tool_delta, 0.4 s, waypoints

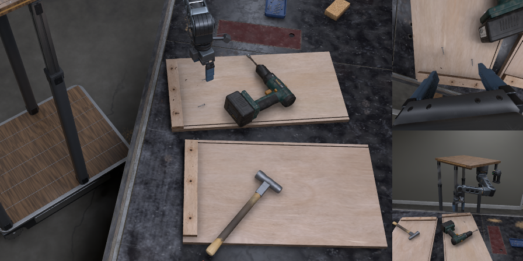R 91 1566 1297, 7 100 -1, 43 -4 -90, 94. Camera 1728, 3 84 55, 100 -4 0

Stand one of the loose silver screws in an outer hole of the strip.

R493493502504495501500
